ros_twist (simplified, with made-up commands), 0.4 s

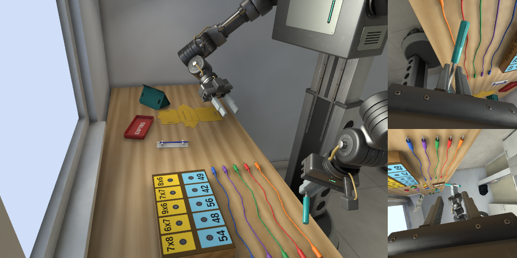R 445 24 941, -9 88 -47, -100 -9 3, 40. L 425 370 861, -5 -44 -90, 76 -60 25, 13. Base. Camera 935 707 1323, -41 -78 -48, -89 45 3

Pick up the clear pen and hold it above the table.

right_twist: {linear: {x: 0.000, y: 0.000, z: 0.000}, angular: {x: 0.00, y: 0.00, z: 0.00}}
right_gripper: {position: 0.040}
left_twist: {linear: {x: 0.003, y: -0.083, z: -0.004}, angular: {x: -0.18, y: -0.32, z: -0.64}}
left_gripper: {position: 0.000}
cmd_vel: {linear: {x: 0.000, y: 0.000}, angular: {z: 0.000}}
